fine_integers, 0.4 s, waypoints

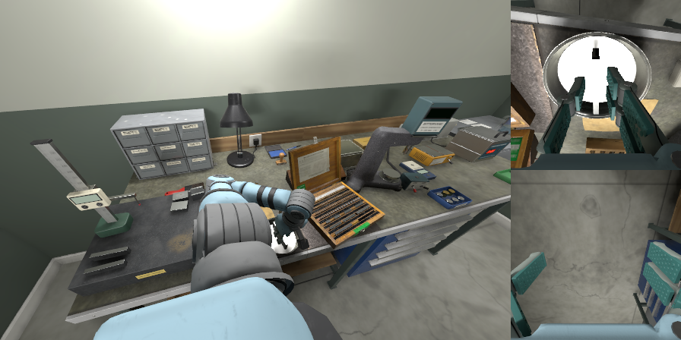R 553 -212 1076, 0 0 -100, 0 100 0, 120. L 218 374 962, -2 21 -98, -99 -12 0, 28. Camera 42 83 1529, 19 75 -63, 97 -25 0
55302,-21192,107633,-2,-31405,5,11995,21835,37422,96165,-22424,19799,2348,2795

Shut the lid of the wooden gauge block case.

55310,-21189,107635,-1,-31406,3,11999,22666,38181,99052,-21458,20438,2546,3599
